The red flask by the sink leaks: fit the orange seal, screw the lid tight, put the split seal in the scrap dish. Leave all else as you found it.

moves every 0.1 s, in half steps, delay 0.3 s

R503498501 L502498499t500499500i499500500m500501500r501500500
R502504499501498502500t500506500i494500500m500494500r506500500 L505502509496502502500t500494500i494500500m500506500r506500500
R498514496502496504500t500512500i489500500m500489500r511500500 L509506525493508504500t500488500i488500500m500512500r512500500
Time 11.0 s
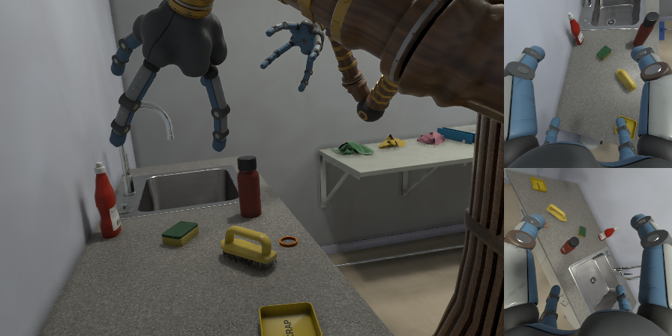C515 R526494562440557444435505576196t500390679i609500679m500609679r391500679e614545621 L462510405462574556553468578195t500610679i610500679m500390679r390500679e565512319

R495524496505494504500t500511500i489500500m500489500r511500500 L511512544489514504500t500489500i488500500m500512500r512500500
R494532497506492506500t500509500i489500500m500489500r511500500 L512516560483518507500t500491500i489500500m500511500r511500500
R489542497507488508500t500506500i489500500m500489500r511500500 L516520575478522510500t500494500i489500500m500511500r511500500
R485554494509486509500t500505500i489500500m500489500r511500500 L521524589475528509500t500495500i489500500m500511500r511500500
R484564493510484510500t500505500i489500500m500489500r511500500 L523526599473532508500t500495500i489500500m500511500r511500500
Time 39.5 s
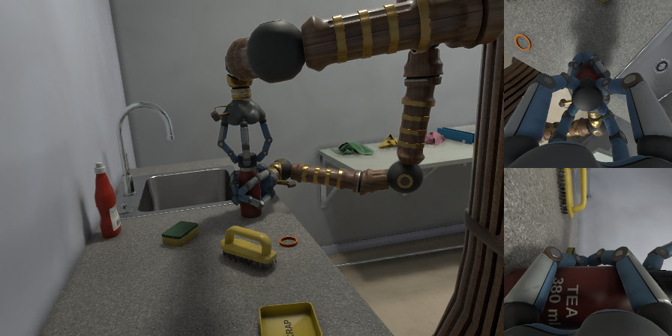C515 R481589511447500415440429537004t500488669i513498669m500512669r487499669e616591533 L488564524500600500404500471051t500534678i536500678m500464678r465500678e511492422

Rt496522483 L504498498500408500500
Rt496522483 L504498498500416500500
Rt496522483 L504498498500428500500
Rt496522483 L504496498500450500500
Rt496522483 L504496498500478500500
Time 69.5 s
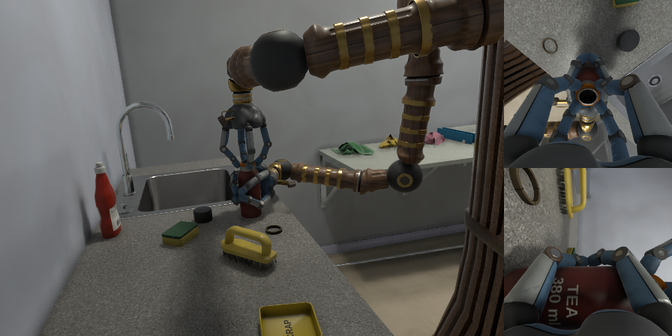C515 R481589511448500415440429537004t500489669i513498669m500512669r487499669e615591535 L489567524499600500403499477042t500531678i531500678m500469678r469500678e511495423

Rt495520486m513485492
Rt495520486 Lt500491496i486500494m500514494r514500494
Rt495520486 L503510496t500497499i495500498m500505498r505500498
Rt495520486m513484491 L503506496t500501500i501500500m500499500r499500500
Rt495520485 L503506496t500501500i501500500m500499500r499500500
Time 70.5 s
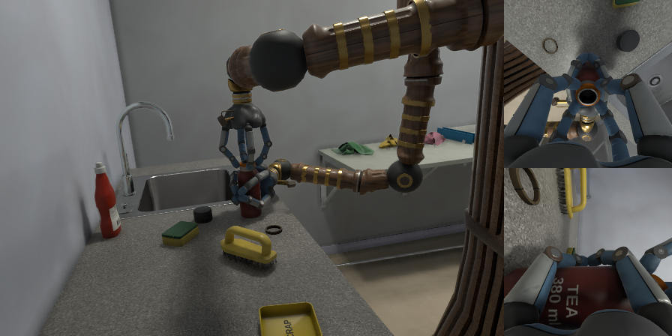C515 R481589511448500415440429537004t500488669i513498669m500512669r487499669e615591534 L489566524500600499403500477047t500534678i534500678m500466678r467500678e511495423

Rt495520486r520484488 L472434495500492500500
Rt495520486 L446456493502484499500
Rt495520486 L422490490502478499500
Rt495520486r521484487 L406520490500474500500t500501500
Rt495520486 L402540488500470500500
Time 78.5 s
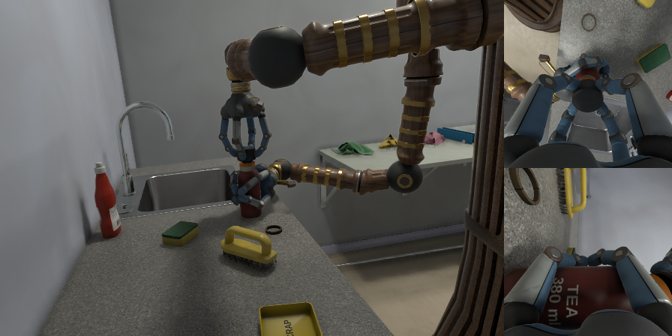C515 R481589511448500415440429537004t500488669i513498669m500512669r487499669e615591534 L488559524500600500470500405049t500533678i534500678m500464678r465500678e511494422

Rt495520486 L504512498
Rt495520486 L504512498
Rt495520486 L504510498
Rt495520486 L503510496
Rt495520486 L501510497i457500472m500544471r543500472
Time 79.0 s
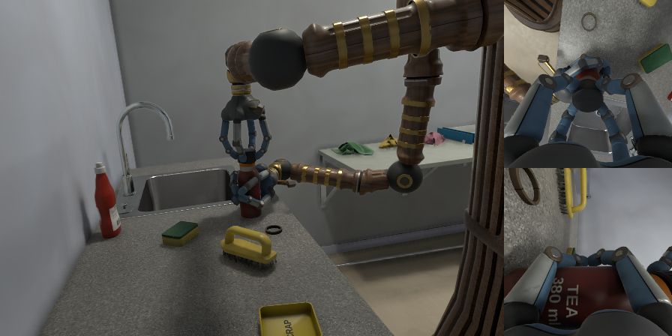C515 R481589511448500415440429537004t500488669i513498669m500512669r487499669e615591534 L489561524500600500470500405049t500533678i534500678m500464678r465500678e511495422

Rt495520486 L501510497
Rt495520486 L504508498
Rt495520486
Rt495520486
Rt495520486
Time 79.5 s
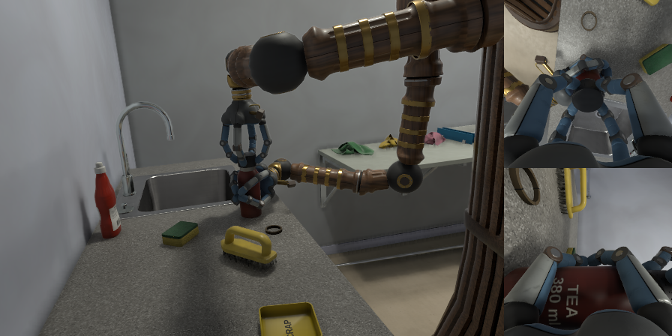C515 R481589511447500415440429537004t500488669i513498669m500512669r487499669e615591534 L489564524500600500470500405049t500534678i534500678m500464678r465500678e511496422

Rt495520486
Rt495520486 L501502497500514500500
Rt495520486 L501502497500540500500
Rt495520486 L504502498500566500500e497476499
Rt495520486 L504502498500584500500e496466497
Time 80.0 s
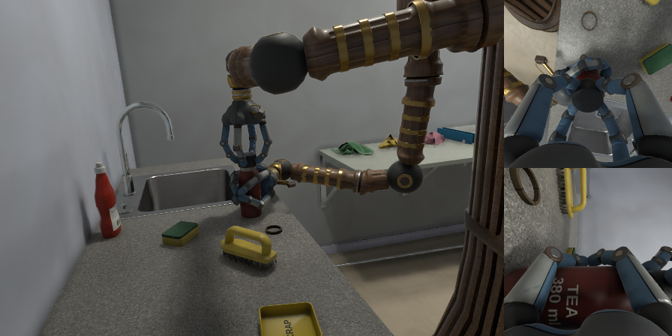C515 R481589511447500415440429537004t500488669i513498669m500512669r487499669e615591534 L489564524500600500462500408049t500534678i534500678m500464678r465500678e511496422

Rt495520486 L503502496500594500500
Rt495520486 L503502496500596500500
Rt495520486 L503502496500596500500
Rt495520486 L504502498500596500500
Rt495520486 L504502498502594499500
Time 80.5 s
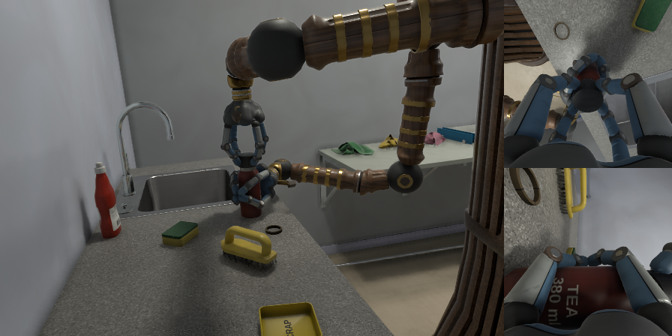C515 R481589511447500415440429537004t500488669i513498669m500512669r487499669e615591534 L489564524500600500410500456049t500534678i534500678m500464678r465500678e511490422

Rt495520486 L504502498502594499500
Rt495520486 L504502495500596500500
Rt495520486 L504502495500596500500
Rt495520486r520484488 L503504496500596500500
Rt495520486 L503504496500596500500
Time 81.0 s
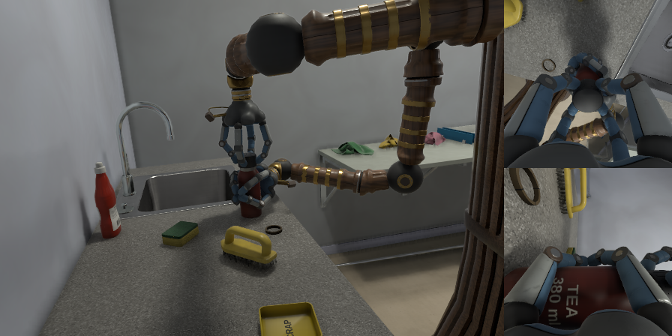C515 R481589511447500415440429537004t500488669i513498669m500512669r487499669e616591534 L489564524500600500410500543049t500534678i534500678m500465678r465500678e510488422

Rt495520486 L504502495500594500500
Rt495520486r521484487 L504502495500594500500
Rt495520486 L503504496500596500500e501510502
Rt495520486 L503504496500596500500
Rt495520486 L503502496500594500500
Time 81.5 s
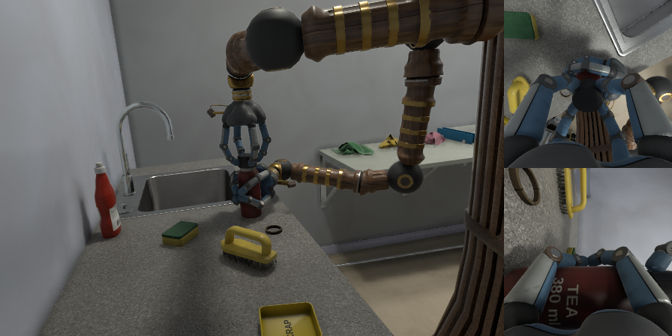C515 R481589511447500415440429537004t500488669i513498669m500512669r487499670e616591533 L489565524500600500477500597049t500534678i534500678m500465678r465500678e510486422

Rt495520486 L503502496500594500500
Rt495520486 L503504496500596500500
Rt495520486 L503504496500596500500
Rt495520486 L503504496500596500500
Rt495520486 L503504496498596501500
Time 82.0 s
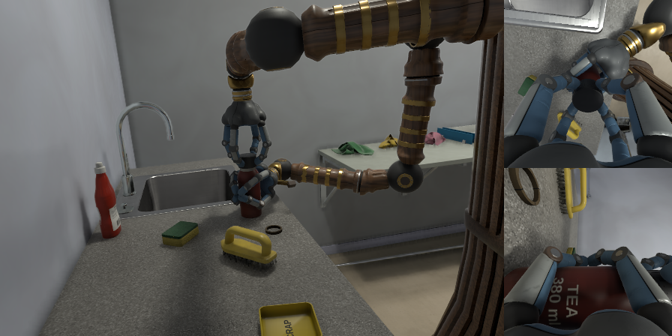C515 R481589511447500415440429537004t500488669i513498669m500512669r487499670e615591534 L489565524500600501562500578049t500534678i534500678m500465678r465500678e510486422

Rt495520486 L502502495498594501500
Rt495520486r521484486 L500504496500594500500
Rt495520486 L501504497500596500500e501512502
Rt495520486 L501502497500596500500
Rt495520486 L501504497500594500500
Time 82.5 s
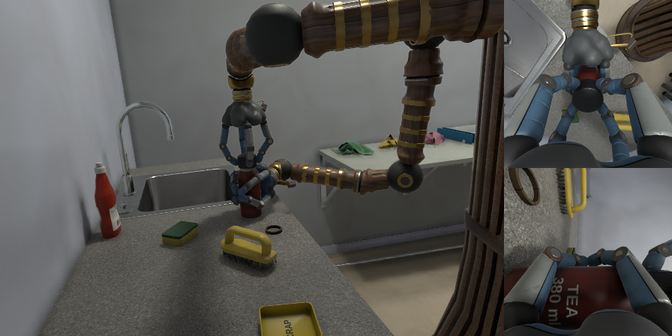C515 R481589511447500415440429537004t500488669i513498669m500512669r487499669e615591534 L489565524500600501600500500049t500534678i534500678m500465678r465500678e510485422

Rt495520486m513484490r520484487 L501504497498594501500t500475487i464499479m500536479r535500480
Rt495520486 L503504496499584503500t500490496i485500494m500515494r515500494
Rt495520486 L501504497500570500500t500501500i500500501m500500501r500500501
Rt495520486m512485491 L501504497500546500500t500501500i501500500m500499500r499500500
Rt495520486 L501504497500520500500t500501500i501500500m500499500r499500500
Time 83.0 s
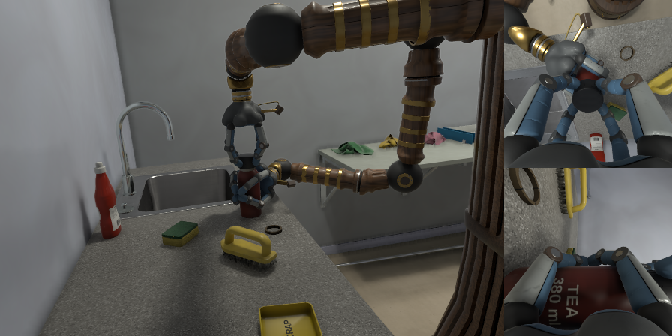C515 R481589511447500415440429537004t500488669i513498669m500512669r487499669e615591534 L489565524500600500565500424050t500534678i534500678m500464678r465500678e510485422

Rt495520486 L503504496500484500500t500501499i501500499m500498499r499500499
Rt495520486m513485492 L503504496500450500500t500505500i505500500m500495500r495500500
Rt495520486i481509488 L503502496500426500500t500509500i509500500m500492500r491500500
Rt495520486 L502498499500412500500
Rt495520486 L502496499500406500500t500504500i505499500m500497500r496500500
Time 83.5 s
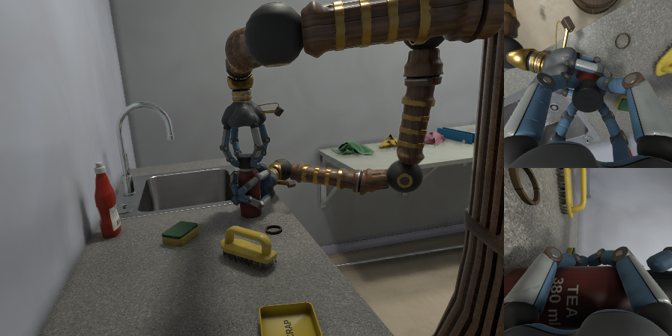C515 R481589511448500415440429537004t500488669i513498669m500512669r487499669e615591534 L489566524500600500562500421057t500538678i538501678m501461678r462500678e510485422

Rt495520486i482509489m512484490 L504498498500406500500i501499500e501512502
Rt495520486 L503498496500406500500
Rt495520486 L503498496500406500500
Rt495520486m512485491 L501498497500406500500
Rt495520486 L502498499500406500500
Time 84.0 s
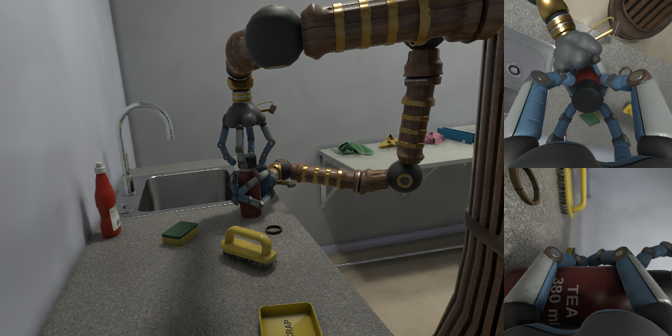C515 R481589511448500415440429537004t500488669i512498669m500512669r487499669e615591534 L489566524500600500600500506070t500545679i545500679m501455678r455500678e510486422

Rt495520486 L504498498500406500500
Rt495520486m512485492 L504498498501406502500
Rt495520486 L501498497501406502500
Rt495520486 L501498497500406500500
Rt495520486i482509490 L503498496500406500500r501500500e501512502
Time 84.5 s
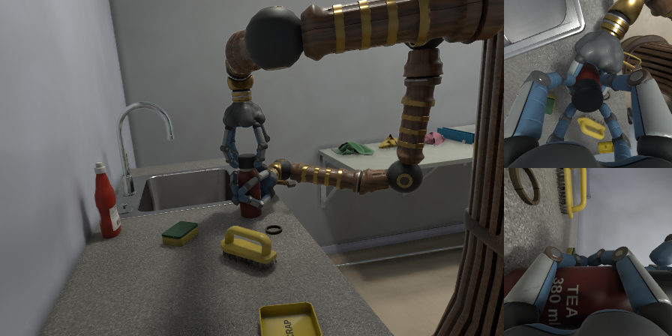C515 R481589511448500415440429537004t500488669i512498669m500512669r487499669e615591534 L489565524500600500565500576070t500545679i545500679m501455678r455500678e510486422

Rt495520486 L504498498500406500500
Rt495520486m512484491 L504498498500406500500
Rt495520486 L504498498500406500500
Rt495520486i481509489 L504498498500406500500
Rt495520486 L501498497500406500500
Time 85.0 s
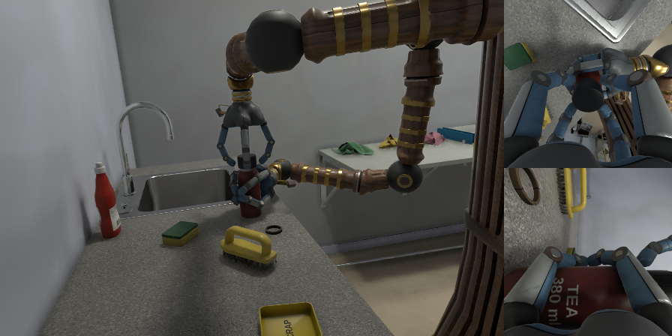C515 R481589511448500415440429537004t500488669i512498669m500512669r487499669e615591534 L489565524500600500480500598070t500545679i545500679m501455678r455500678e510487422

Rt495520486 L501498497500406500500
Rt495520486 L503498496500406500500
Rt495520486 L504498498500406500500e501510502
Rt495520486 L502498499500406500500
Rt495520486 L501498497500406500500
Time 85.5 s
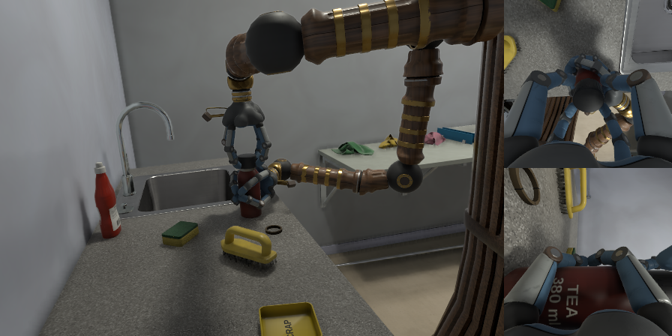C515 R481589511448500415440429537004t500488669i512498669m500512669r487499669e615591534 L489565524500600500411500545070t500545679i545500679m501455678r455500678e510488422

Rt495520486 L501498497500406500500
Rt495520486 L504498498500406500500e501514506
Rt495520486 L504498498500406500500
Rt495520486m513484490 L504498498500406500500
Rt495520486 L501498497500410500500
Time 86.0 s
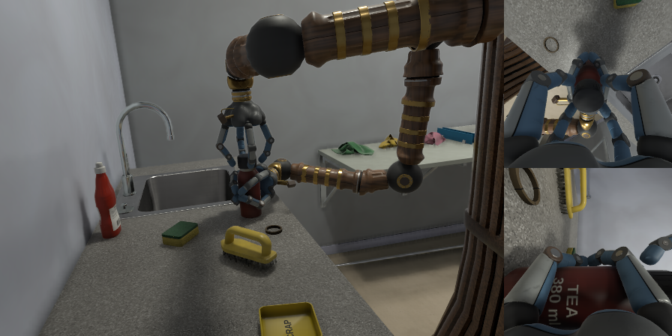C515 R481589511448500415440429537004t500488669i512498669m500512669r487499669e615591534 L489565524500600500413500450070t500545679i545500679m501455678r455500678e511490422

Rt495520486 L501498497500422500500
Rt495520486m512484491 L501498497500440500500t500496500i496500500m499503500r503500500
Rt495520486m512485492 L504498498500466500500t500491500i490500500m499509500r508500500
Rt495520486 L504498498500486500500t500489500i488500500m500511500r510500500
Rt495520486 L501498497500496500500t500489500i488500500m500511500r510500500
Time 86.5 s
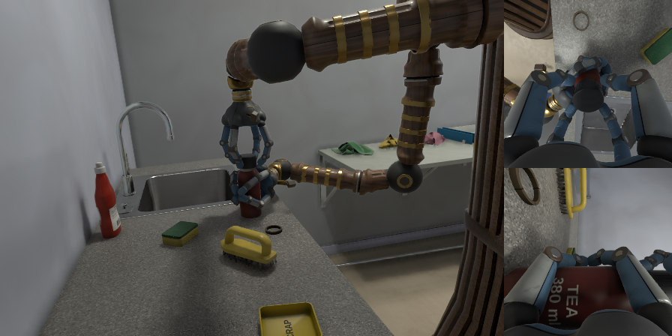C515 R481589511448500415440429537004t500488669i512498669m500512669r487499669e615591534 L489565524500600500464500407069t500544679i544500679m500456678r456500678e511492422

Rt495520486m513484491 L501498497t500501500i495500500m500502500r502500501
Rt495520486 Lt500492496i486500494m500513494r512500495
Rt495520486 Lt500479489i470501483m500530484r529500485
Rt495520486m512484490 L501500497500510500500t500468482i456500471m500544472r544500472
Rt495520486 L503498496500536500500i456500471
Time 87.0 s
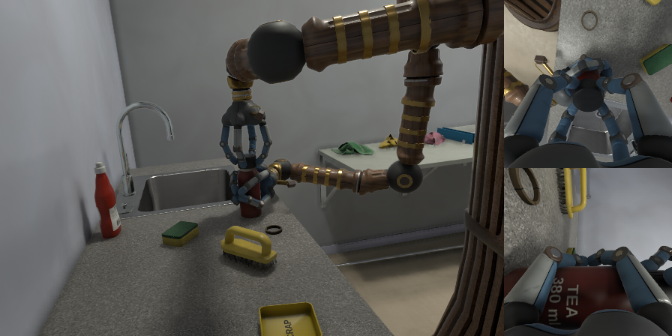C515 R481589511448500415440429537004t500488669i512498669m500512669r487499669e615591534 L489565524500600500470500405054t500537679i535500680m500463679r462500679e511492422

Rt495520486 L504498498500562500500
Rt495520486 L504498498500580500500i457500472
Rt495520486m512485492 L502498499501590502500
Rt495520486 L504498498501594502500
Rt495520486 L504498498500596500500e501502502
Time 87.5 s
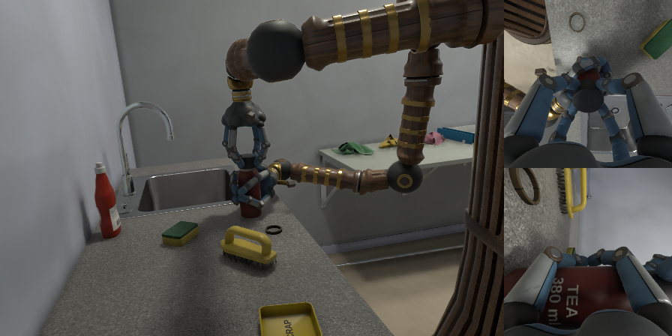C515 R481589511447500415440429537004t500488669i512498669m500512668r487499669e615591534 L489565524500600500427500431050t500534678i534500678m500464678r464500678e511491422

Rt495520486 L504498498500594500500
Rt495520486m513484491 L504498498500594500500
Rt495520486 L504498498500594500500
Rt495520486 L504498498500594500500
Rt495520486m512484490 L504498498500594500500
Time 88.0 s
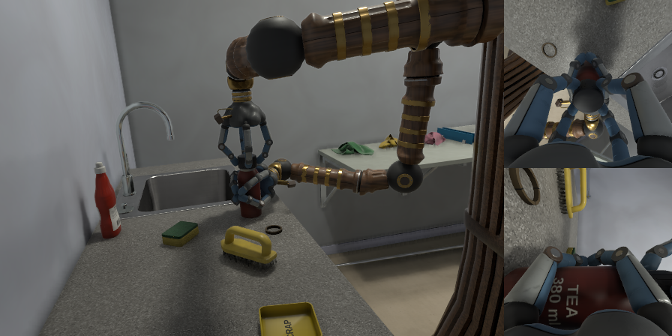C515 R481589511447500415440429537004t500488669i512498669m500512669r487499669e616591534 L489565524500600500400500505050t500534678i534500678m500464678r464500678e511489422

Rt495520486 L504498498500596500500
Rt495520486 L504498498502596499500
Rt495520486m512485491 L505498497502594499500
Rt495520486 L505498497500594500500e500504504
Rt495520486m512485492 L505498497500594500500
